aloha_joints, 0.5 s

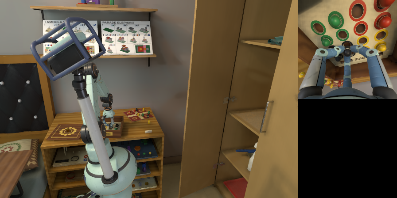R joints 102 27 121 18 29 -57, -131 -437 46, -6 -11 -99, 51 -86 6, 17, tips 0 -17 146, 15 8 146, -14 8 146. Torso joints 169. Base. Camera -150 1083 858, -18 -91 -36, -98 19 1
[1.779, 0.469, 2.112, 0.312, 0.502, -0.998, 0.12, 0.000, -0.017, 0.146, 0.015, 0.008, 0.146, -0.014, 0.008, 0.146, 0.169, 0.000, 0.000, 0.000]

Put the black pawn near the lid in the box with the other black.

[1.776, 0.494, 2.120, 0.332, 0.468, -1.016, 0.02, 0.000, -0.010, 0.143, 0.006, 0.003, 0.141, -0.005, 0.004, 0.142, 0.169, 0.000, 0.000, 0.000]
